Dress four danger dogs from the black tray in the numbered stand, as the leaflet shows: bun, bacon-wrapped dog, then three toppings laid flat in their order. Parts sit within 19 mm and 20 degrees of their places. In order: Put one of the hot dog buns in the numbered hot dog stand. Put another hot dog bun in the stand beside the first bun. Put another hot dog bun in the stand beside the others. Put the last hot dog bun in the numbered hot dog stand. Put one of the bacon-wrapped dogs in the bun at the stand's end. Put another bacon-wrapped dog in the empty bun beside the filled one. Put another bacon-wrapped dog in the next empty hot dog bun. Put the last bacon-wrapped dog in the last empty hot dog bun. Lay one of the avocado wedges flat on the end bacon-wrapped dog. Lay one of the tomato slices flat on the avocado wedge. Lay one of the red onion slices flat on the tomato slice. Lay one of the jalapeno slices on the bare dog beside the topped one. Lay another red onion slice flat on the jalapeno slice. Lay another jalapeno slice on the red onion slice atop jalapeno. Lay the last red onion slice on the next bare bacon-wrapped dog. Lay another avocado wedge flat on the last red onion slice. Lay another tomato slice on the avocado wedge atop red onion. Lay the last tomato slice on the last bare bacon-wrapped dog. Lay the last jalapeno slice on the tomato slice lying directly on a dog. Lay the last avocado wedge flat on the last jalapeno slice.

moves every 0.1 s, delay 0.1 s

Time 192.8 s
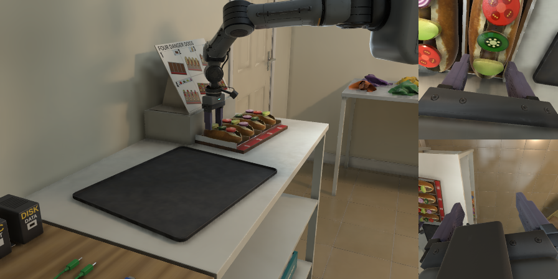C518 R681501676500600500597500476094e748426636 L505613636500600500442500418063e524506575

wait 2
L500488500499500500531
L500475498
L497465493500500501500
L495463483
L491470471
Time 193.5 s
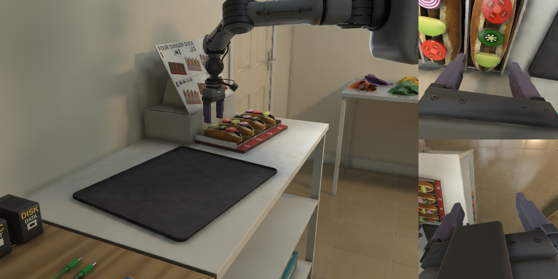C518 R681501676500600500597500476094e748427636 L505601634499600500442500418090e523502568

L488482462
L488492459
L489498461
L491500468
L494500478
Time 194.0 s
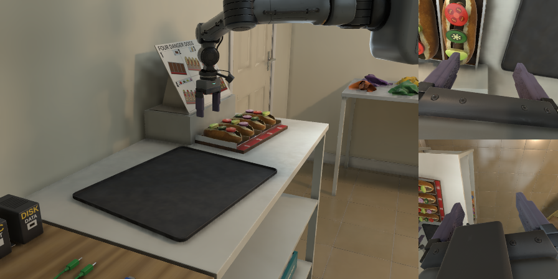C518 R681501676500600500597500476094e748427636 L499594614500600500442500418094e524501549

L497500489
hold
hold
hold
hold
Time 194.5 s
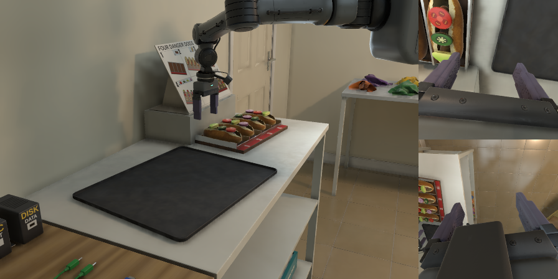C518 R681501676500600500597500476094e748426636 L498594610500600500442500418094e525501547

hold
hold
hold
hold
hold
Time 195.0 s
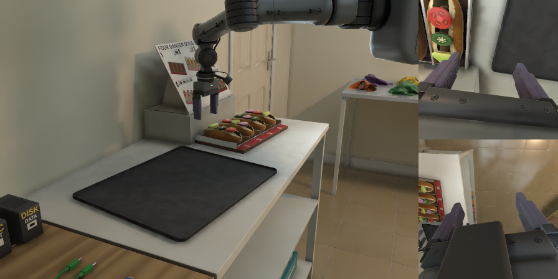C518 R681501676500600500597500476094e748426636 L498594610500600500442500418094e525501547

done
